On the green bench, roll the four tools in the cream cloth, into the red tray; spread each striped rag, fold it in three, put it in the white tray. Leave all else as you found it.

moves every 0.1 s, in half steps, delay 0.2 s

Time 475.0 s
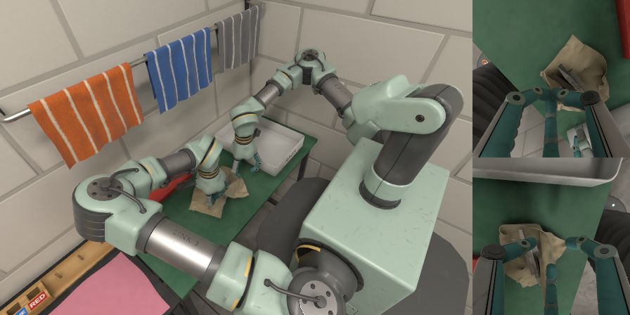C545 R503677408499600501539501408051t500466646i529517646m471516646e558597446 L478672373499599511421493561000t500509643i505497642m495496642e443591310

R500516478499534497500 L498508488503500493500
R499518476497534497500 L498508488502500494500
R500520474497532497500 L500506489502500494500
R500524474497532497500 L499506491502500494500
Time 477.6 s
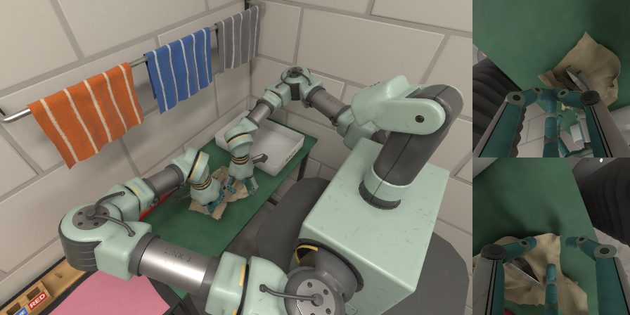C545 R502691397504600497486497401051t500466646i529517646m471516646e549609443 L477676370511598514421500562000t500509643i505497642m495496642e439598302

R501514492
R502510494
hold
hold
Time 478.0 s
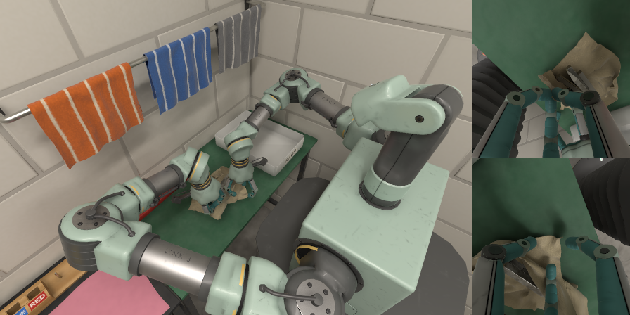C545 R502693396505600497486497401051t500466646i529517646m471516646e548611443 L477676370511598514421500562000t500509643i505497642m495496642e439598302

hold
R501498498
R501500498
R501504498501502503500
R501506498
R503506499
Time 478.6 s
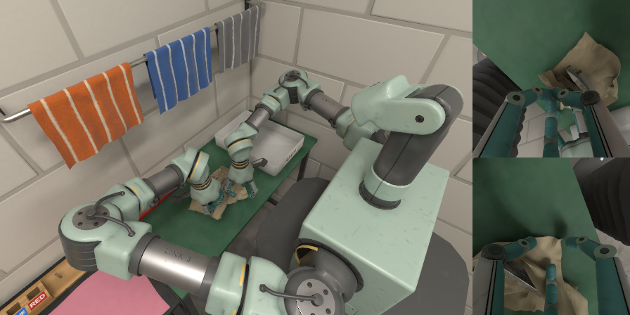C545 R502694395504600497486497401051t500466646i529517646m471516646e548612443 L477676370511598514421500562000t500509643i505497642m495496642e439598302

R503506499500500500500
R503506499
R501506498
R501506498
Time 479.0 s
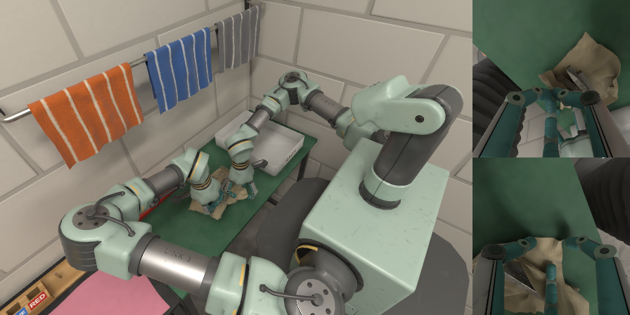C545 R502695396504600497485498401051t500466646i529517646m471516646e548613443 L477676370511598514421500562000t500509643i505497642m495496642e439598302

R500506500
R502506501
R503506499
R503498499
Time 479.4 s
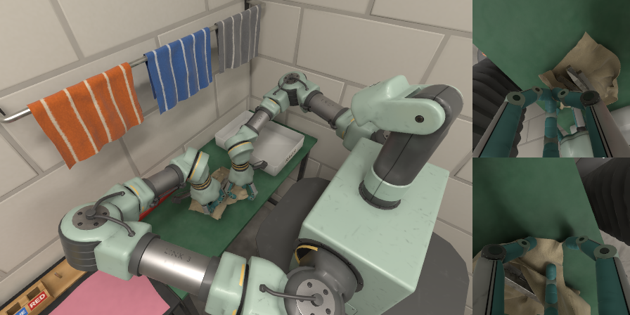C545 R502696396504600497485498401051t500466646i529517646m472517646e548613443 L477676370511598514421500562000t500509643i505497642m495496642e439598302

Rm499500501
Rm498500501
hold
Rt500499501m498501501
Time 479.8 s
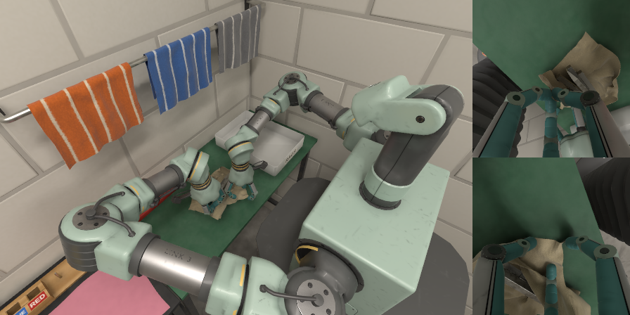C545 R502696396503600497485498401051t500466646i529517646m471517647e548613443 L477677370511598514421500562000t500509643i505497642m495496642e439598302

hold
hold
hold
R501502498
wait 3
R503504499t500501500i499500500m500499500
hold
R503502499t500502500m501499500
Rt500508498i491495498m510494497
Rt500515495i483490494m518490493
R501502498t500516494i481489492m520489491
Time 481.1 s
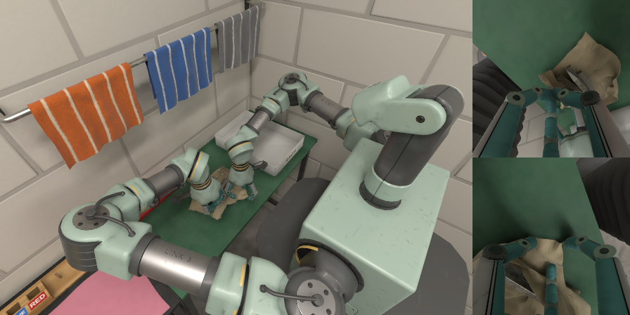C545 R502696396503600497485498401050t500467647i528517646m472516647e548614443 L477676370511598514421500562000t500509643i505497642m495496642e439598302

R501500498t500510497i489493496m511493496
R501500498t500502501i499499501m501499501
R503502499t500497503i505503504m495502505
R503504499t500497503i505503504m495503504
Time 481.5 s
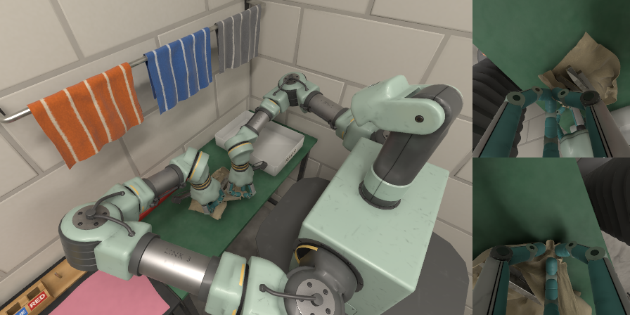C545 R502697396504600497485498401012t500483642i511506640m490506640e548614443 L477677370511598514421500562000t500509643i505497642m495496642e439598302

R503506499t500497502i505503503m496502503
Rm497502502
Rt500496503
R503504499i502501501m497502502
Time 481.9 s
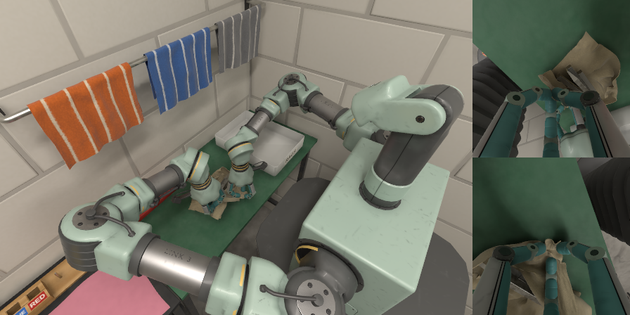C545 R502697396503600497485498401020t500482643i516509644m485509644e548614443 L477676370511598514421500562000t500509643i505497642m495496642e439598302

Ri502501501
R503504499t500493502i504502501m495503502
Rt500490502i506503501m492504502
Rt500489502i507504501m490505502
R503504499t500489502i506504501m490505502
Rt500490503i505503501m490505502
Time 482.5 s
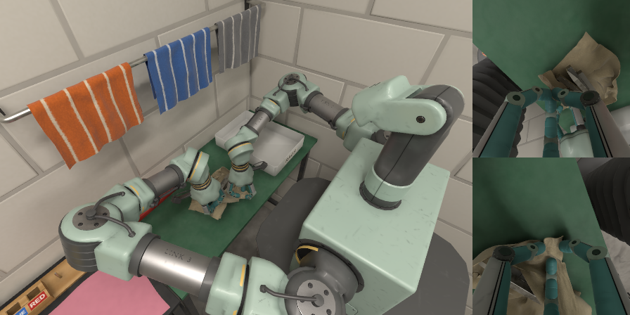C545 R502697395503600497485498401028t500479644i521512646m483510645e548614443 L477676370511598514421500562000t500509643i505497642m495496642e439598302

R502504501t500493503i502502501m493504502
R502504501t500497502i499499500m498501501
R502504501t500503499i491495497m507496498
Rt500509497i484491494m515491495
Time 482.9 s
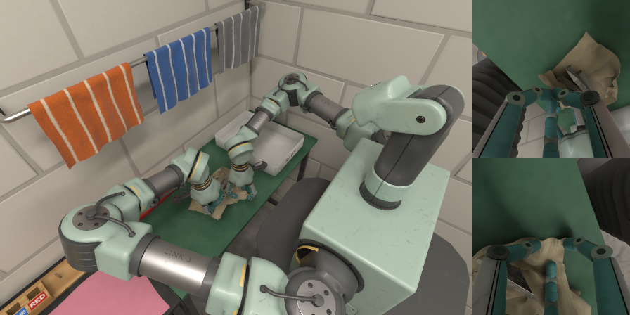C545 R502696395503600497485498401040t500473645i526515647m476514645e548614443 L477676370511598514421500562000t500509643i505497642m495496642e439598302

Rt500515494i479488489m521488490
Rt500513495i483490491m518490491
Rt500507498i492495496m509495496
R503498497t500500502i500501502m501500502
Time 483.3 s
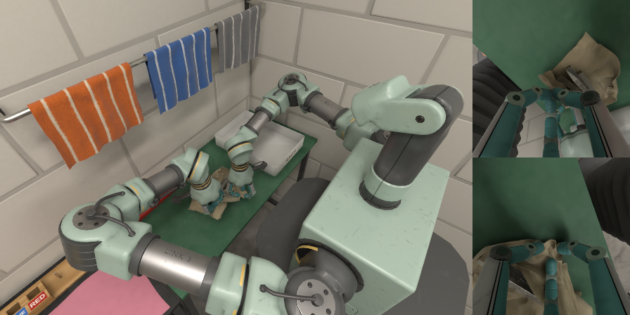C545 R502697396504600497485498401008t500484641i509505640m491505640e548614443 L477677370511598514421501562000t500509643i505497642m495496642e439598302

R503502499t500496504i503503504m498503504
R503504499t500495504i504504504m496504504
R503506499i503503503
Rt500496503i503502503m497502503
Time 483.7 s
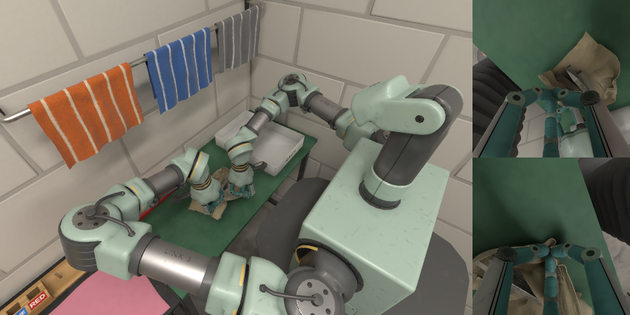C545 R502697396503600497485498401007t500487642i510505642m491505642e548614443 L477676370511598514421500562000t500509643i505497642m495496642e439598302

Rm497502502
R502506501t500494504i505503503m495503503
R502504501t500490504i508505503m491505503
Rt500489504i510506503m490506503
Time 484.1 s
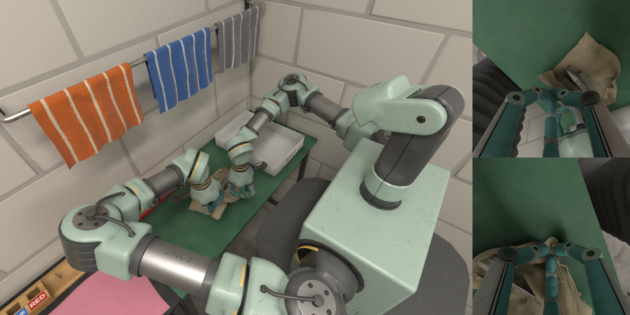C545 R502697396503600497485498401009t500487643i511506643m489506643e548614443 L477676370511598514421500562000t500509643i505497642m495496642e439598302

Rt500488503i509506503m490506503
Rt500489503i508505502m490505502
R504506500t500489504i508505503m491505503
R504504500t500490504i508504503m490505503
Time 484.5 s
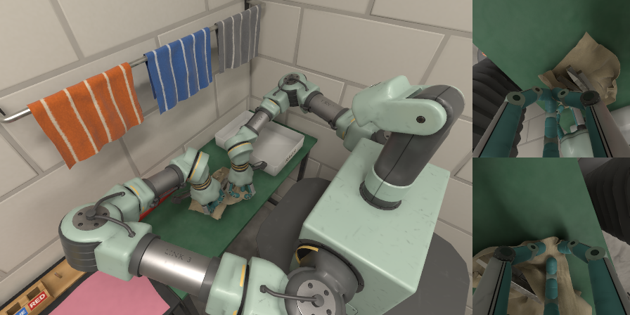C545 R501697396503600497485498401024t500480644i517511645m484510645e548614443 L477676370511598514421500562000t500509643i505497642m495496642e439598302

Rt500495502i503501501m496501501
Rt500503499i494496497m505496498
R502504501t500509497i486491494m513492495
Rt500513495i482489491m518489492
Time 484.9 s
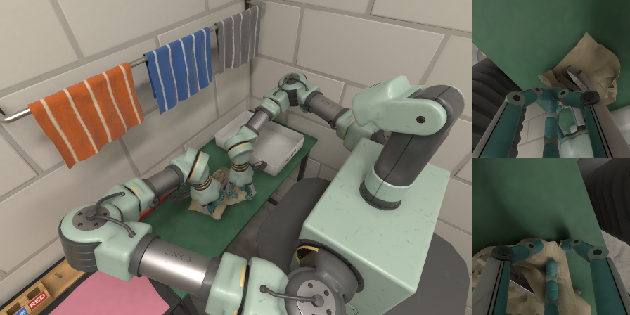C545 R502697396503600497485498401030t500478645i520512646m480512645e548614443 L477676370511598514421500562000t500509643i505497642m495496642e439598302

Rt500515494i481488489m519489489
R503500499i487492493m513492493
R503500499t500503500i496498499m504498499
R503502499t500499502i499501502m500501502
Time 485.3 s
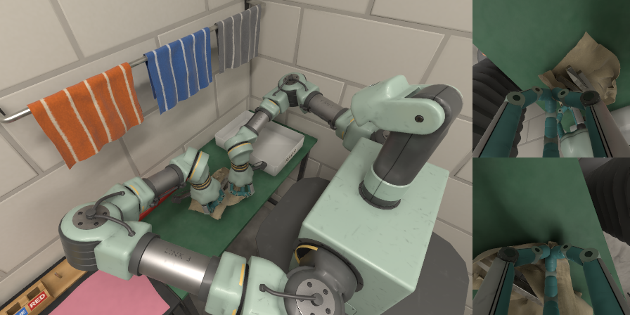C545 R502697396504600497485498401000t500491641i506502639m494502640e548614443 L477676370511598514421500562000t500509643i505497642m495496642e439598302

R501504498t500497503i502502503m498502503
Rt500496503i503503503m497503503
Ri503502503m497503503
Rt500495503i503502502m497502502
Ri503502502m497502502
R503502499t500494503i504502502m495503502
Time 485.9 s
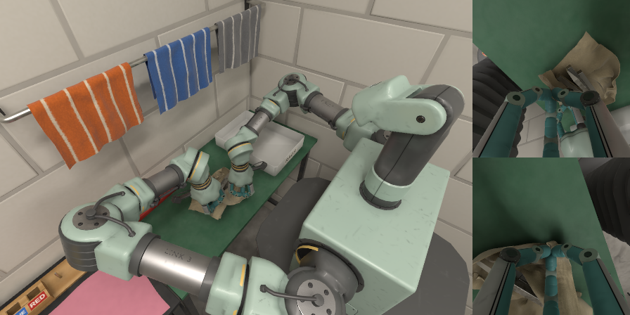C545 R502697396504600497485498401004t500490643i509505644m492504643e548614443 L477676370511598514421500562000t500509643i505497642m495496642e439598302

Rt500492504i506504503m493504503
Rt500491504i508504503m491505503
Rt500490504i508504503m492505503
Rt500490504i508504503m491505504
R502504501i506503502m493504503
Rt500492504m494503503
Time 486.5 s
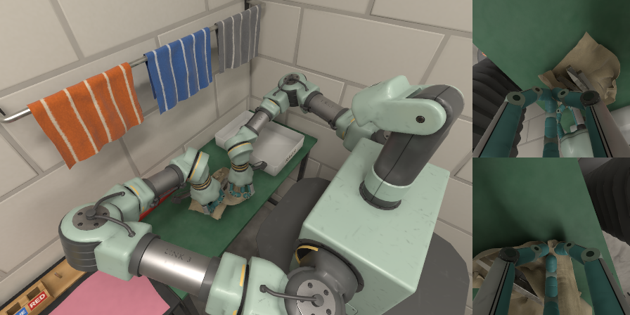C545 R501697396503600497485498401013t500486644i513508645m487507645e548614443 L477676370511598514421500562000t500509643i505497642m495496642e439598302

Rt500499501i498498499m500500501
R502504501t500503499i492495497m505497498
Rt500506498i489493495m509495496
R503502499t500505498i492495496m507496496
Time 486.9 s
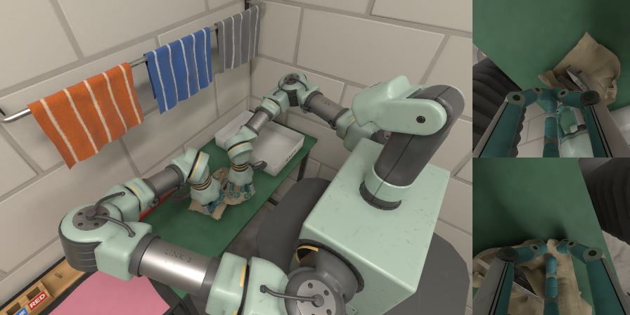C545 R501697396503600497485498401011t500486644i511507645m489507645e548614443 L477676370511598514421500562000t500509643i505497642m495496642e439598302

Rt500505498i492495496m508495496
R503502497
Rt500501500i497499499m503498499
R503502499t500500501i498500500m501500500
Rt500499502i500501501m500501501
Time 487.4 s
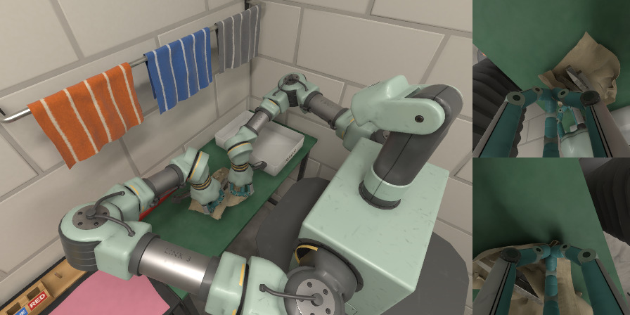C545 R501697396503600497485498401000t500491642i506503642m493503642e548614443 L477676370511598514421500562000t500509643i505497642m495496642e439598302

R501504498t500498502i501502501m499501501
Rt500500501i498499500m502499500
R501504498i497498499m503498499
Rt500505498i492495495m508495495
R503502499t500514492i480489485m519489485
R503502499t500523484i471484472m529484472
R503502499m528484474
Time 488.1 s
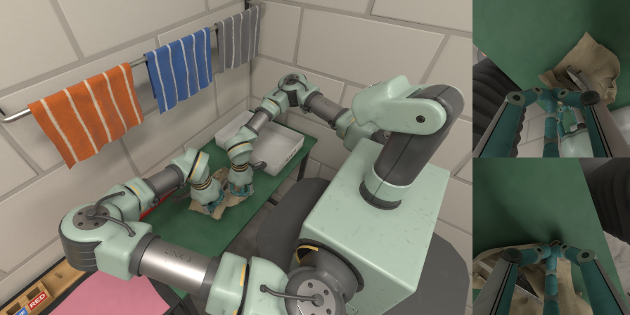C545 R501697396504600497485498401000t500493642i505503643m494503642e548614443 L477677370511598514421500562000t500509643i505497642m495496642e439598302

Rm528484474
hold
R501504498
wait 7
R503498499500498500500 L502496501
R504492502499496502500 L503494503499500502500
R504484502501494503500 L504492506
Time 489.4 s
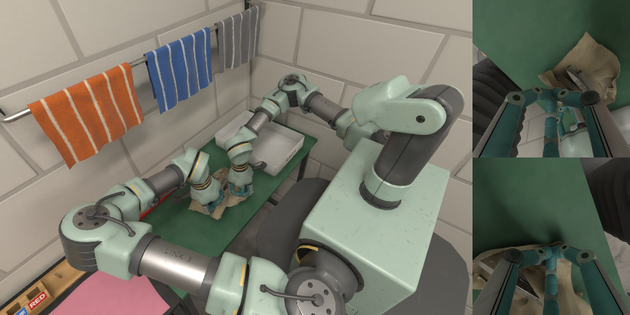C545 R501697396504600497486498401000t500494642i505503642m495503642e548615443 L477676370511598514421500562000t500509643i505497642m495496642e439598302

R505474504503492503500 L505490509497500503500
R504468506505490504500 L505486509497500503500
R503466508505488504500 L504486510497500503500
R502468510503488503500t500494504i504502504m496503504 L502486510498500504500
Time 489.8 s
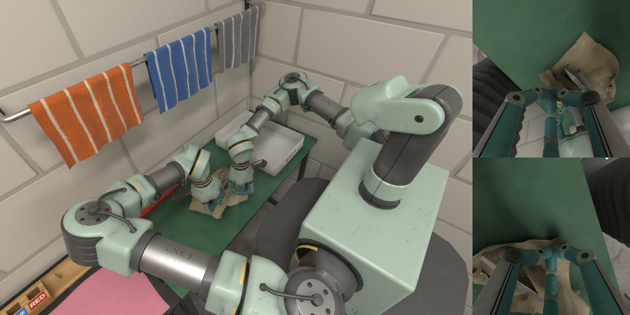C545 R502694397502600499490499401000t500494642i505503642m495503642e549612443 L477675371510599512421500562000t500509643i505497642m495496642e440597305

R504478506501492503500t500495505i502501505m497502505
R503488503t500497504i502501504m498501504 L501494503
Rt500501502i498499502m502499502
Rt500504500i496498500m504498500
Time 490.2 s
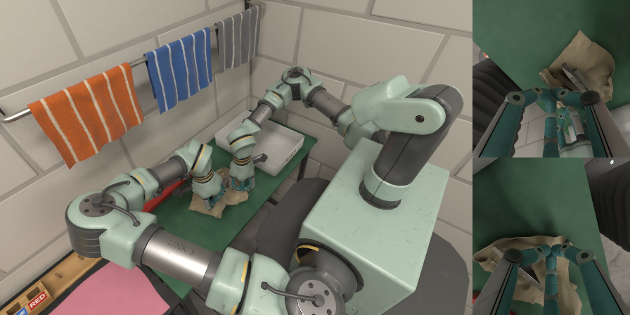C545 R502691398500600500495500400003t500490646i507504647m492505647e550609444 L478674373508599511421500562000t500509643i505497642m495496642e441595306

Rt500494500i506504500m495503500
Rt500485500i514508499m487508499
R503496499t500479500i521512499m480512499
R503494499t500475500i524514500m476514500
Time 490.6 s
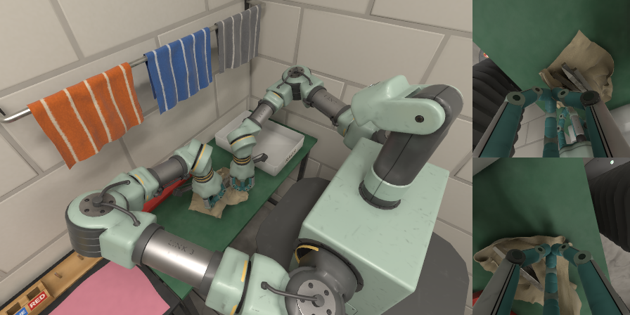C545 R502690398500600500495500400010t500485647i511506647m489506647e550609444 L478674373508599511421500562000t500509643i505497642m495496642e441595307

R503490499
R503490499
R503488499
R503490499
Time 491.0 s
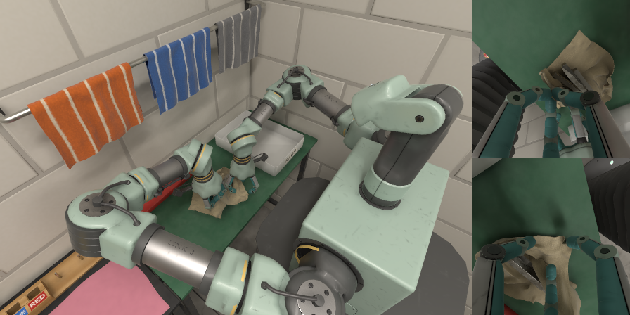C545 R502690399500600500495500400061t500461647i533519647m467519647e551608444 L478674373508599511421500562000t500509643i505497642m495496642e441595307

R503488499t500499500
R503490499
R503488499
R503490499
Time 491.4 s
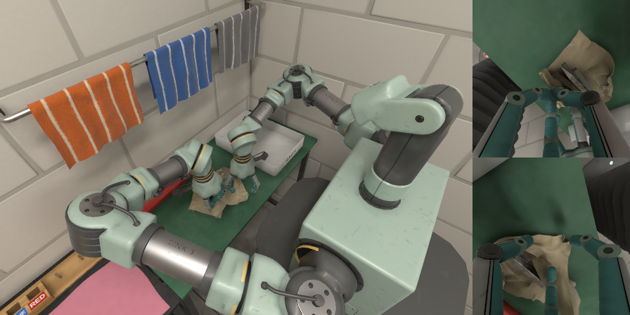C545 R502688399500600500495500400064t500460647i535520647m465520647e551607444 L478674373508599511421500562000t500509643i505497642m495496642e441595307

R503490499
R501490498
R501490498
R500490500
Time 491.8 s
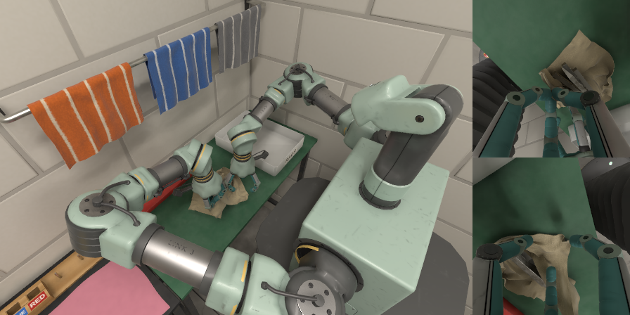C545 R502687399500600500495500400064t500460647i535520647m465520647e551606444 L478674373508599511421500562000t500509643i505497642m495496642e441595307

R502490501
hold
R503492499
hold
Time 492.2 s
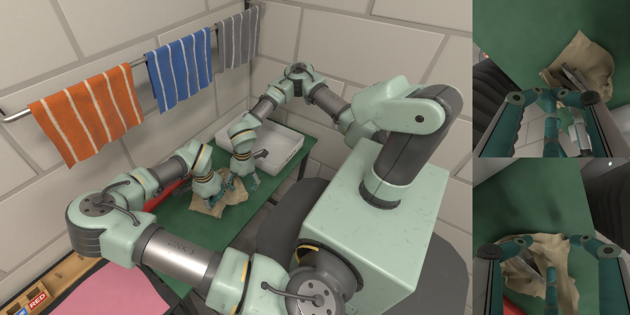C545 R502685399500600500495500400064t500460647i535520647m465520647e552605445 L478674373508599511421500562000t500509643i505497642m495496642e441595307

hold
hold
R498498506
R496500514
R496500520
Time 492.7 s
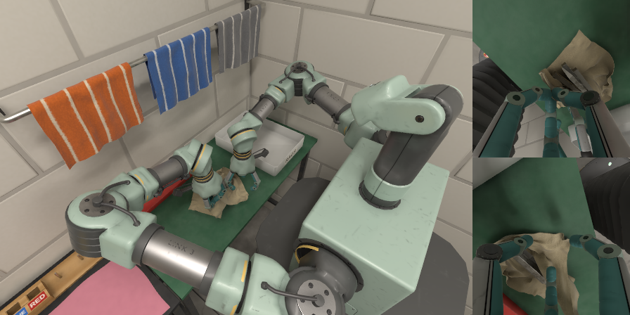C545 R502685400500600500495500400064t500460647i535520647m465520647e552605445 L478674373508599511421500562000t500509643i505497642m495496642e441595307

R496500520
R496500520
R494500519
hold
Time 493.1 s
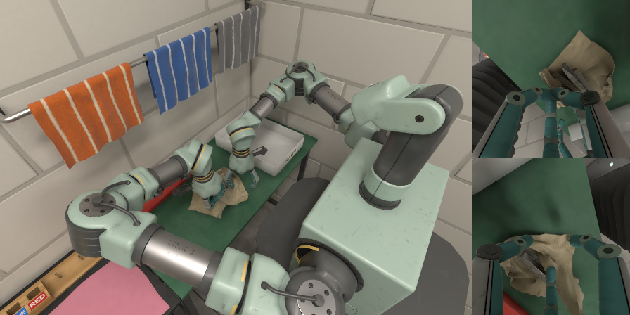C545 R501686403500600500495500400064t500460647i535520647m465520647e553605445 L478674373508599511421500562000t500509643i505497642m495496642e441595307

R500498506
hold
hold
hold
